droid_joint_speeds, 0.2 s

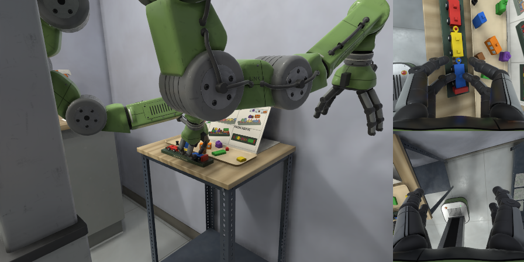R joints 13 12 63 45 127 149 -149, 591 -289 205, 14 9 -99, -19 -97 -12, 126, tips 18 -74 147, 18 74 147, -18 74 147, -18 -74 147. L joints -24 -37 67 68 113 108 -12, 460 173 43, 34 43 -83, 94 -9 34, 34, tips 18 25 147, 18 -25 147, -18 -12 143, -18 17 146. Torso joints 773. Base. Camera -179 -492 389, 67 68 -28, 70 -71 -4

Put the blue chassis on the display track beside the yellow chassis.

[0.00, 0.01, -0.01, 0.00, 0.00, 0.00, 0.00, 0.00, 0.000, 0.000, 0.000, 0.000, 0.000, 0.000, 0.000, 0.000, 0.000, 0.000, 0.000, 0.000, 0.00, 0.00, 0.00, 0.00, 0.00, 0.00, 0.00, 0.73, 0.000, 0.000, 0.000, 0.000, 0.000, 0.000, 0.000, -0.047, 0.013, 0.000, 0.062, 0.018, 0.000, 0.000, 0.000, 0.00]
